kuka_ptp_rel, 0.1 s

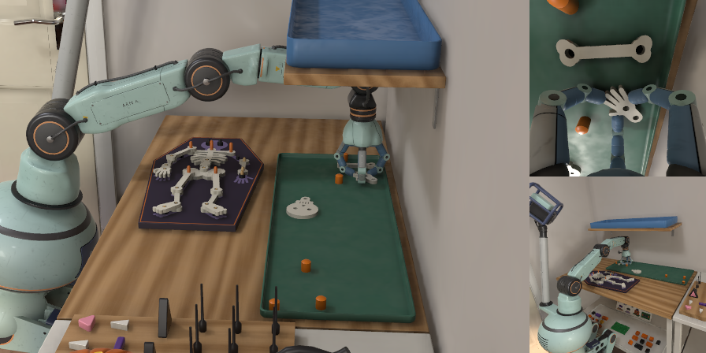R joints -3 49 33 -1 82 35, 691 30 3, 3 0 -100, 84 -54 2, 35, tips 0 -26 132, 22 12 133, -22 12 132. Torso joints 28. Base. Camera 561 -1755 745, -5 92 -38, 100 6 1

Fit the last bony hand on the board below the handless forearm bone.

PTP_REL {A1 0.01, A2 -0.04, A3 -0.25, A4 0.00, A5 0.28, A6 -0.01}
GRIP(31.2)
